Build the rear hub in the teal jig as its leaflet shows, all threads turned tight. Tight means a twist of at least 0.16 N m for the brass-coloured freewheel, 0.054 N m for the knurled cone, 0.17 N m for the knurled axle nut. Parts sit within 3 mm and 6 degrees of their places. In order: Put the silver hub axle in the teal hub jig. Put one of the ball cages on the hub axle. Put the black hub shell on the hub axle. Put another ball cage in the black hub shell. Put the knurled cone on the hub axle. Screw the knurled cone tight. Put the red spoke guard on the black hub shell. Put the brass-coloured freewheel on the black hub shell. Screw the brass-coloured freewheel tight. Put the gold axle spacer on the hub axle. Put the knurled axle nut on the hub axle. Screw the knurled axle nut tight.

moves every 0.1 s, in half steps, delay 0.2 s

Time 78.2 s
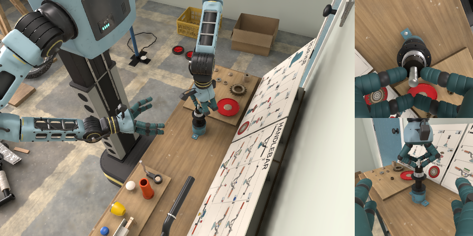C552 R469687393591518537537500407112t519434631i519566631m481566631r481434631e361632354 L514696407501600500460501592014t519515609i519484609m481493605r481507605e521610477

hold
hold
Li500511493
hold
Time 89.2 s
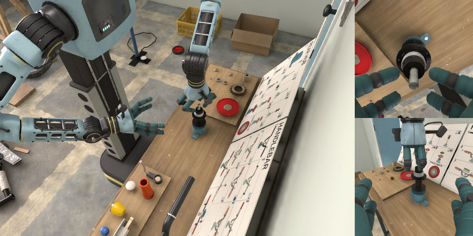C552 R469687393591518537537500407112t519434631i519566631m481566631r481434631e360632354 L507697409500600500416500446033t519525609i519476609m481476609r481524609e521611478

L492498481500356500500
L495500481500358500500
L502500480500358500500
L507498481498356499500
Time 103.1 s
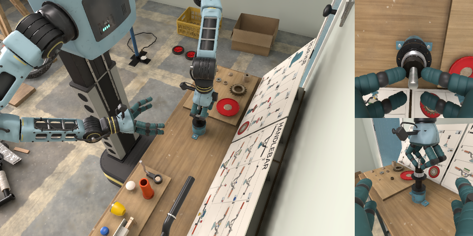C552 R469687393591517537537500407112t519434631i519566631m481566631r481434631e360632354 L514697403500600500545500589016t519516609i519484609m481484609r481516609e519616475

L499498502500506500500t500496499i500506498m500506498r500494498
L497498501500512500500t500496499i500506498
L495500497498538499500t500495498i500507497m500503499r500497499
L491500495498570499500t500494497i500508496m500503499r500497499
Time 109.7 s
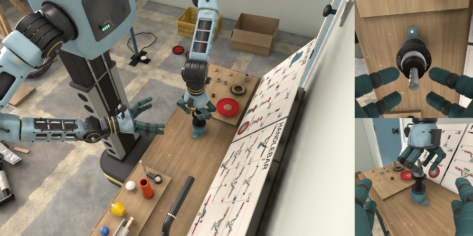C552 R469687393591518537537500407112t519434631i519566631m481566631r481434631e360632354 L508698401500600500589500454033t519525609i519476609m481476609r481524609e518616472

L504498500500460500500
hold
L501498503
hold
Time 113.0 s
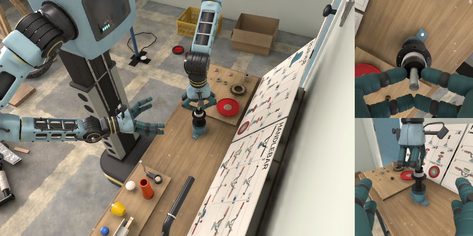C552 R469687393591517537537500407112t519434631i519566631m481566631r481434631e360632354 L510698410500600500400500499015t519516609i519484609m481494604r481506604e521611479

L509500501502552501500
hold
L501502503500512500500
hold
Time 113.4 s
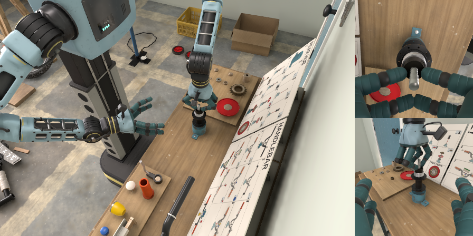C552 R469687393591517537537500407112t519434631i519566631m481566631r481434631e360632354 L511697410500600500406500535015t519516609i519484609m481494604r481506604e522611479

hold
hold
L499500502500500500500
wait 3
L499500502500500500500
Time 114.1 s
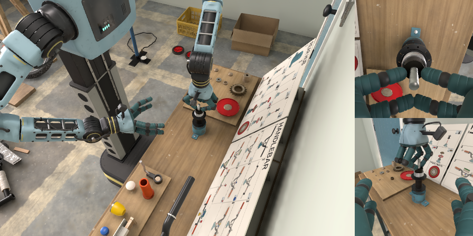C552 R469687393591517537537500407112t519434631i519566631m481566631r481434631e360632354 L512697410500600499407500537015t519516609i519484609m481494604r481506604e522611479

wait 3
Lt500494497i500509495m500501499r500499499
L501500503500502500500t500498499i500503499m500501500r500499500
Lt500501500i500499500m500498500r500502500
Lt500504500i500496500m500496500r500504500
L498500503t500506500i500494500m500493500r500507500
L498500503t500516507i500484507m500482507r500518507
Lt500522517i500474521m500470523r500530523
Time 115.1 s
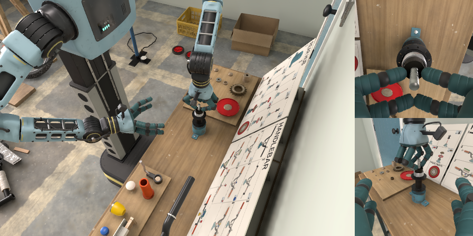C552 R469687393591517537537500407112t519434631i519566631m481566631r481434631e360632354 L512698410500600500407500537017t519517609i519483609m481492605r481508605e522611479

Lt500533520i500467521m500459525r500540525
Lt500527514i500469514m500465518r500534518
Lr500522507
Lt500508501m500487501r500513501
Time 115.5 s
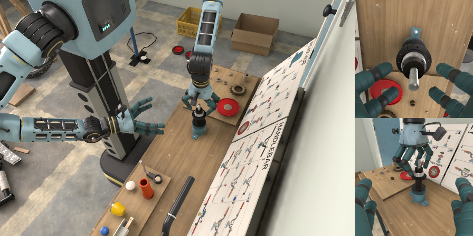C552 R469687393591517537537500407112t519434631i519566631m481566631r481434631e360632354 L512698410500600500407500537056t519536622i519464623m481471620r481529620e522611479

hold
hold
hold
L501496503r500501500
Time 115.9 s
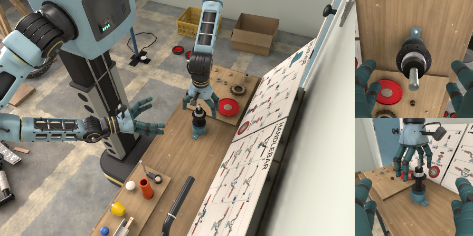C552 R469687393591517537537500407112t519434631i519566631m481566631r481434631e360632354 L512698410500600500407500537105t519560631i519439631m481440631r481559631e522611479

L501490503
L499480502
L498466503
L498454503
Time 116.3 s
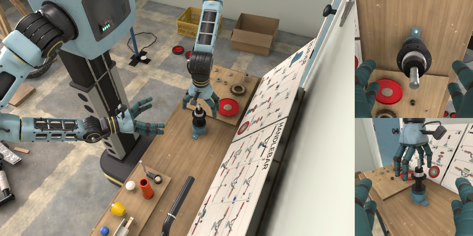C552 R469687393591517537537500407112t519434631i519566631m481566631r481434631e360632354 L512697410500600500407500537106t519561631i519439631m481439631r481561631e522611479

L498444503
L502442504
L517456515
L534474525
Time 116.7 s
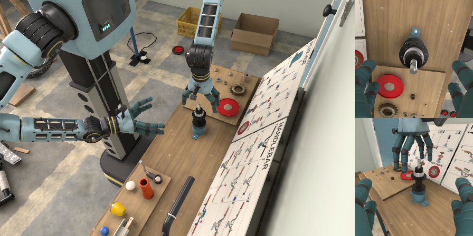C552 R469687393591517537537500407112t519434631i519566631m481566631r481434631e360632354 L511689410500600499407500537106t519561631i519439631m481439631r481561631e522607481

L550500537
L562520544
L566536549
L568542550
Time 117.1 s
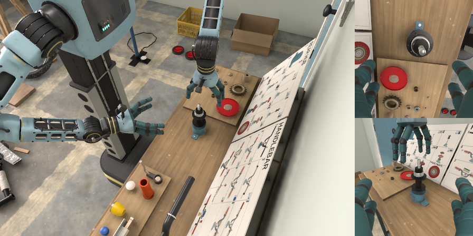C552 R469687393591517537537500407112t519434631i519566631m481566631r481434631e360632354 L517686414500600499407500537106t519561631i519439631m481439631r481561631e524604485

L566546549
L565548546501502498500
L563552547
L562554544
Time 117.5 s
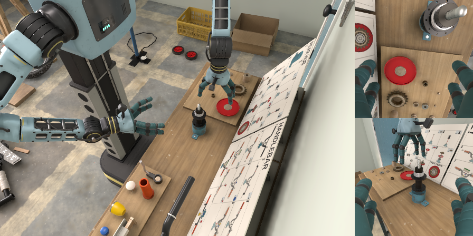C552 R469687393591518537537500407112t519434631i519566631m481566631r481434631e360632354 L529693421499600500407500537106t519561631i519439631m481439631r481561631e526607492

L555554540
L547554535
L531550526
L520546517
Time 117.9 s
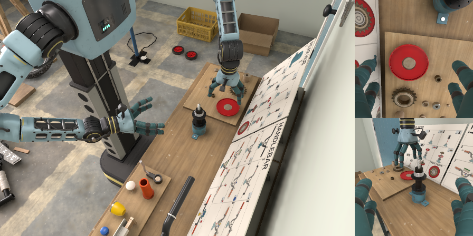C552 R469687393591518537537500407112t519434631i519566631m481566631r481434631e360632354 L539702428500600500408499538106t519561631i519439631m481439631r481561631e526612495

L508536510
L502528504
hold
L499506502
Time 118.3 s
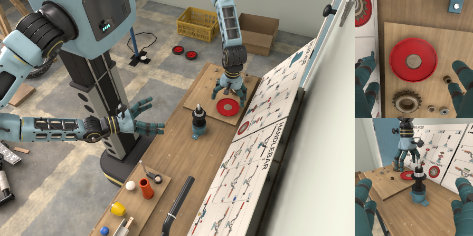C552 R469687393591518537537500407112t519434631i519566631m481566631r481434631e360632354 L542709431500600500408500538106t519561631i519439631m481439631r481561631e525616495

hold
hold
L499514502
L499532502
L499548502
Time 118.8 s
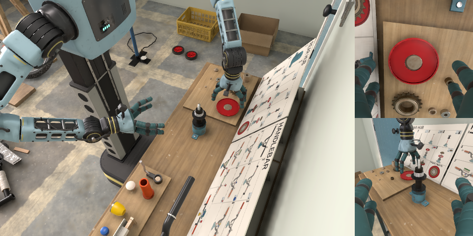C552 R469687393591518537537500407112t519434631i519566631m481566631r481434631e360632354 L542711431500600500408500538106t519561631i519439631m481439631r481561631e525618495

L501552503
L499548502
L499538502
L499524502
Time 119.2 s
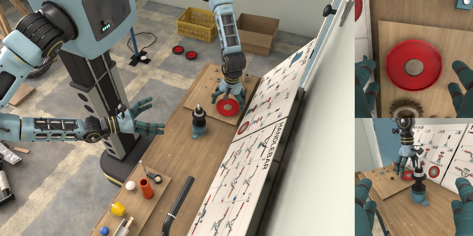C552 R469687393591518537537500407112t519434631i519566631m481566631r481434631e360632354 L542718431500600500408500538106t519561631i519439631m481439631r481561631e523622493

L499512502
hold
hold
hold
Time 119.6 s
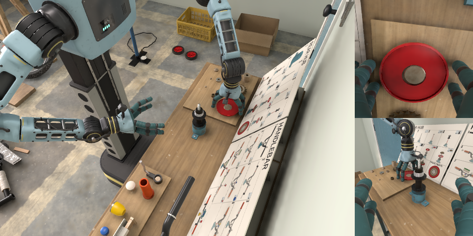C552 R469687393591518537537500407112t519434631i519566631m481566631r481434631e360632354 L542723431500600500408500538106t519561631i519439631m481439631r481561631e522625491

Lt500494500i500505500m500506500r500494500
Lt500488500i500511500m500512500r500488500
Lt500488500i500511500m500512500r500488500
Lt500495500i500510500m500504500r500496500
Lt500498500i500499500
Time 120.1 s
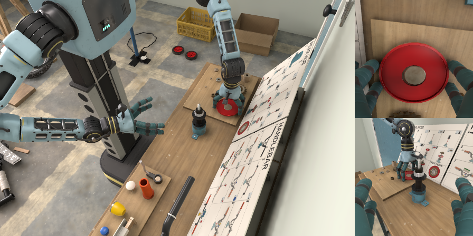C552 R469687393591518537537500407112t519434631i519566631m481566631r481434631e360632354 L542723431500600500408500538091t519553631i519446632m481446631r481553631e522625491

Lt500494501i500506501m500508501r500493501
Lt500490501i500512501m500515501r500486501
Lt500487501i500517501m500518501r500483501
Lr500485501
L499492502
L499482502r500485501
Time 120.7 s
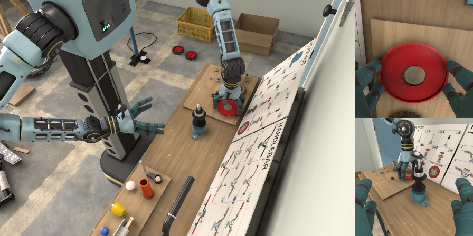C552 R469687393591518537537500407112t519434631i519566631m481566631r481434631e360632354 L542723431500600500408500538087t519551631i519448631m481448631r481551631e522625491

L499458502
L494434499e515456518
L481400489e519438516
L466376479
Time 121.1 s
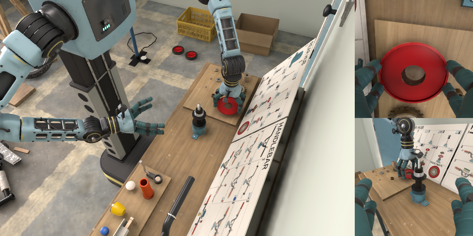C552 R469687393591517537537500407112t519434631i519566631m481566631r481434631e360632354 L542719431500600500408500538087t519551631i519448631m481448631r481550631e523623492

L444364462
L424364445
L405376429
L391394421
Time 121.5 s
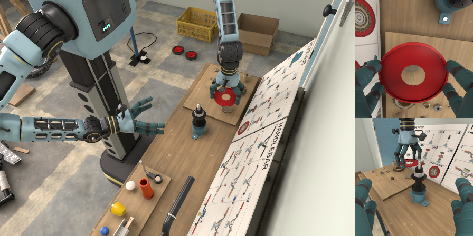C552 R469687394591517537537500407112t519434631i519566631m481566631r481434631e360632354 L537699426501600499408501538087t519551631i519448631m481448631r481550631e526612495

L386418415
L388444419
L413480438
L442508460
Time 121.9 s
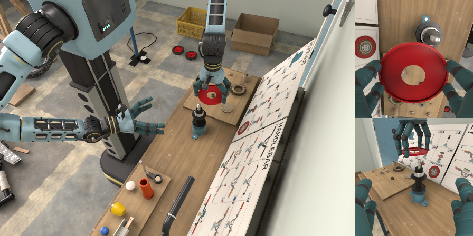C552 R469687393591517537537500407112t519434631i519566631m481566631r481434631e360632354 L519682413501600500408501538087t519551631i519448631m481448631r481550631e525604487

L471516482
hold
hold
hold
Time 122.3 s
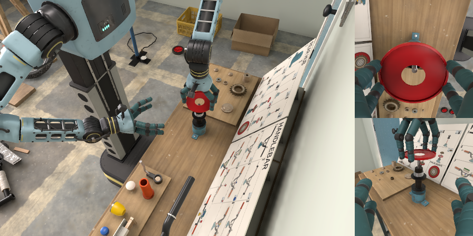C552 R469687393591518537537500407112t519434631i519566631m481566631r481434631e360632354 L510682405500600500408500538087t519551631i519448631m481448631r481550631e521604478

hold
L498510503
L497522505497500501500
L497538505
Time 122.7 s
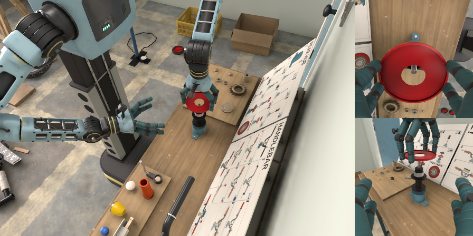C552 R469687393591517537537500407112t519434631i519566631m481566631r481434631e360632354 L510683405500600500408500538087t519551631i519448631m481448631r481550631e521604478

L498550503e495520492
L499556502
L499554502
L501538503
